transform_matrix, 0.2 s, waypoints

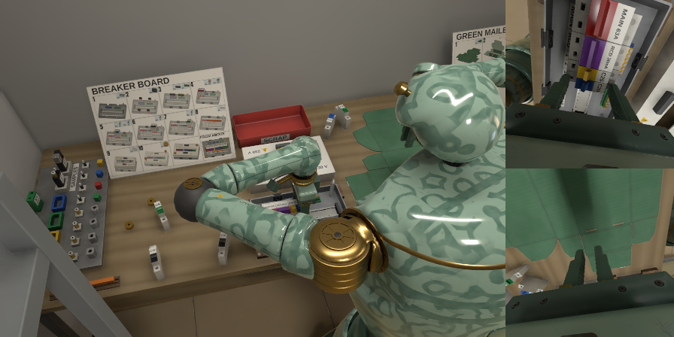R 361 -251 953, 0 0 -100, -95 32 0, 18. L 372 108 873, 0 0 -100, 95 -31 0, 64. Base. Camera -158 508 1761, 60 -30 -74, -49 -87 -5
right matrix: -0.319 -0.948 -0.004 0.361 -0.948 0.319 0.003 -0.251 -0.001 0.005 -1.000 0.953; gripper: 0.018
left matrix: 0.306 0.952 0.004 0.372 0.952 -0.306 -0.001 0.108 0.001 0.004 -1.000 0.873; gripper: 0.064
base: 0.000 0.000 0.000

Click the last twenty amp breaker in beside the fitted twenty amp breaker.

right matrix: -0.343 -0.939 -0.004 0.377 -0.939 0.343 0.003 -0.247 -0.001 0.005 -1.000 0.952; gripper: 0.058
left matrix: 0.307 0.952 0.004 0.374 0.952 -0.307 -0.003 0.113 -0.001 0.005 -1.000 0.889
